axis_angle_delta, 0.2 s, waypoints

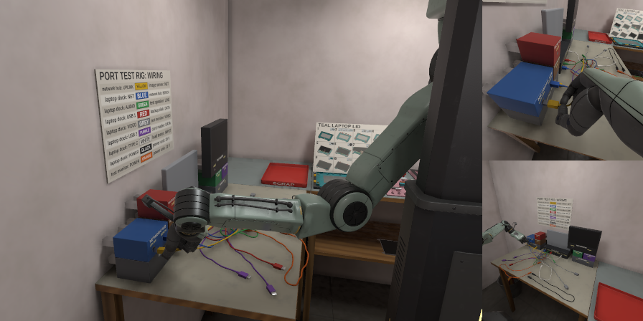R -72 665 81, 0 48 -87, 100 -8 -4, 0, tips 22 46 129, 25 65 131, 8 53 81, -13 50 72. Base. Camera -743 310 545, 94 23 -27, 24 -97 1

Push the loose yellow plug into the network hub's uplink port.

position: 0.0 0.6 0.0; rotation: -0.95 0.26 0.16 0.8; thumb: 0.1 0.5 -0.3; index: 0.1 -0.6 -0.3; middle: 0.0 0.0 0.2; ring: 0.0 -0.1 0.2
base: 0.0 0.0 0.0
